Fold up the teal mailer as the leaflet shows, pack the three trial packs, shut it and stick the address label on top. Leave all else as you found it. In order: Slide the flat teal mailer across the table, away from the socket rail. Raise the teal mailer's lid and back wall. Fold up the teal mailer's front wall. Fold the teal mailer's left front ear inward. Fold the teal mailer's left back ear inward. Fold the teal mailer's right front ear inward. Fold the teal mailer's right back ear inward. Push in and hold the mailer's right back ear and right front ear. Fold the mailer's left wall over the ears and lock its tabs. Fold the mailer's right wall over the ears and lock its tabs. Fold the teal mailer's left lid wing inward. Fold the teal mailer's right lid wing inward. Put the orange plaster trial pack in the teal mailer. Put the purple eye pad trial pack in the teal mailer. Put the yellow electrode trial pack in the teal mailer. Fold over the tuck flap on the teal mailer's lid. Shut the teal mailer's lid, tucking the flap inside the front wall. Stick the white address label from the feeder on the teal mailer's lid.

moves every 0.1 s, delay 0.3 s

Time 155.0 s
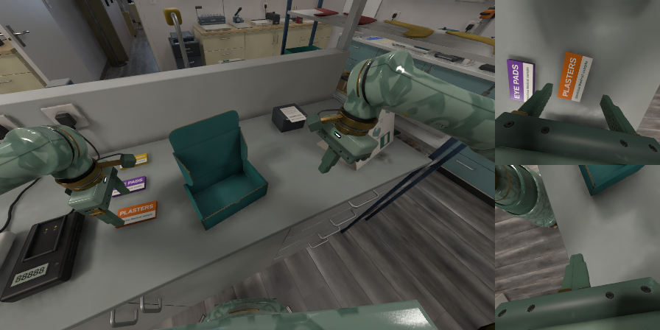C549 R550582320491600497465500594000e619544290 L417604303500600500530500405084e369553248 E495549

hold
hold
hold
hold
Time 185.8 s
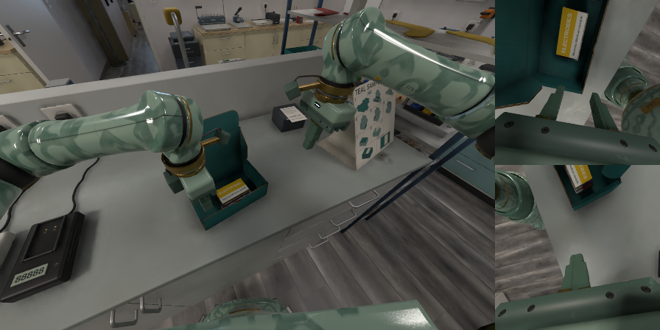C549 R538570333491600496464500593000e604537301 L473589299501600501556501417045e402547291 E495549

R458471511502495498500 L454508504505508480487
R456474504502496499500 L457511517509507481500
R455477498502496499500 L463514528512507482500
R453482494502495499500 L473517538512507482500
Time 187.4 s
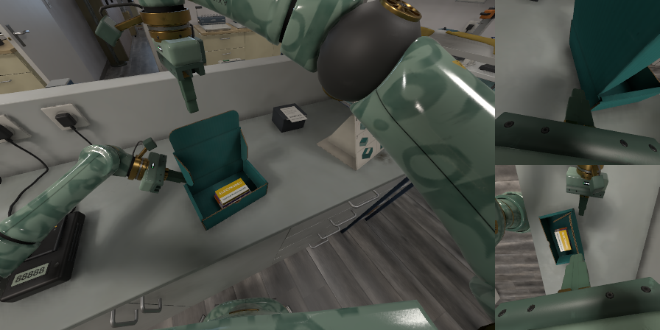C549 R470547332501600500444501583000e534514304 L457610331577562518522500403000e387583256 E495549

hold
hold
hold
R501499500 L501500499
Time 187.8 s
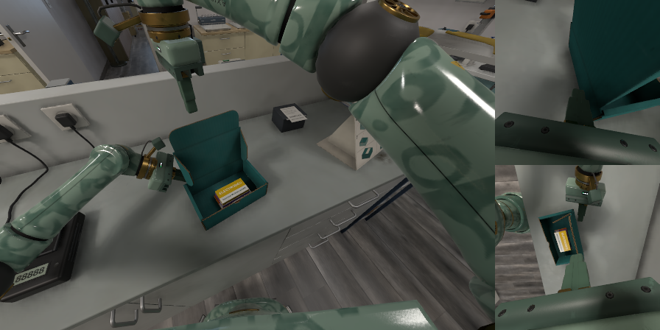C549 R470547332500600500444500583000e534514304 L460610331577562518522500403000e387584256 E495549

hold
hold
hold
hold
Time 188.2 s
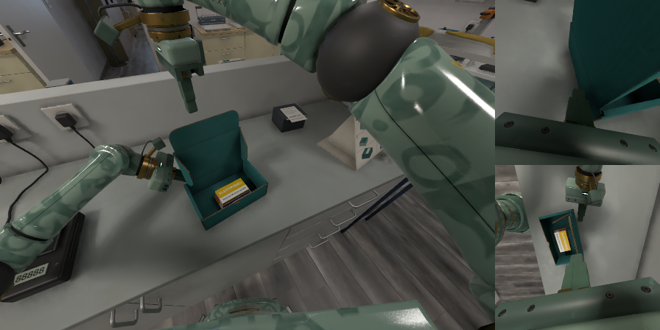C549 R470547332500600500444500583000e534514304 L460610331577562518522500403000e387584256 E495549

hold
hold
hold
hold
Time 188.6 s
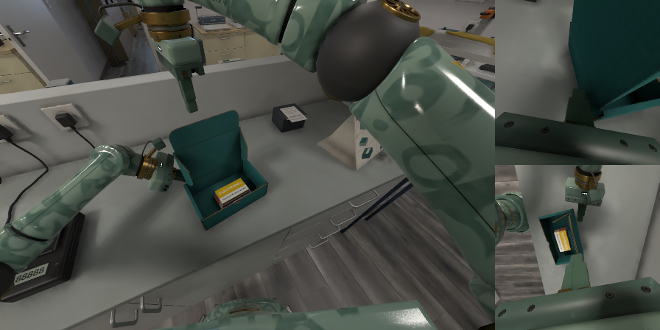C549 R471547332500600500444500583000e534514304 L460611331577562518522500403000e387584256 E495549

hold
hold
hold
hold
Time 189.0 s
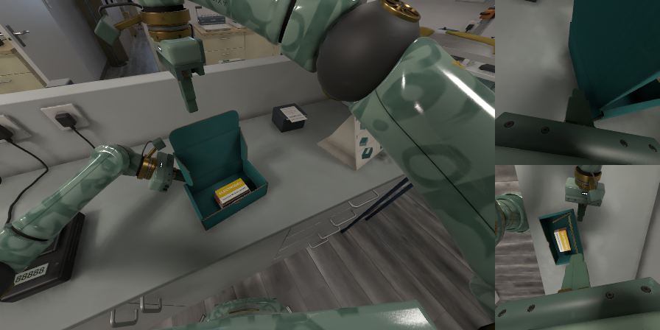C549 R471547332500600500444500583000e534514304 L460611331577562518522500403000e387584256 E495549

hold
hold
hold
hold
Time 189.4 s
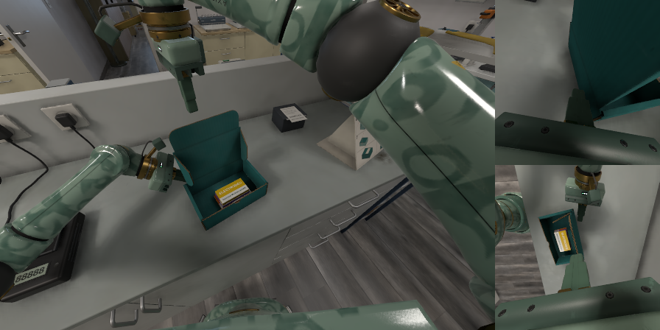C549 R471547332500600500444500583000e534514304 L460611331577562518522500403000e387584256 E495549

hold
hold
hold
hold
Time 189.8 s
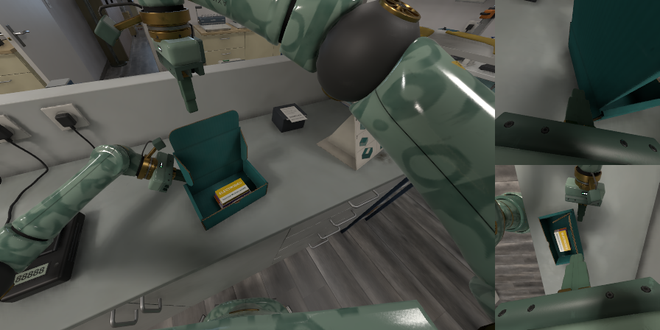C549 R471547332500600500444500583000e534514304 L460611331577562518522500403000e387584256 E495549

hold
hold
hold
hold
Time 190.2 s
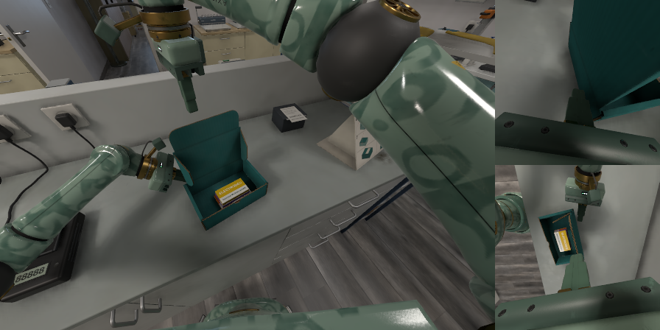C549 R471547332500600500444500583000e534514304 L460611331577562518522500403000e387584256 E495549

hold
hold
R500507499e502509504 Le500500500
R500514499
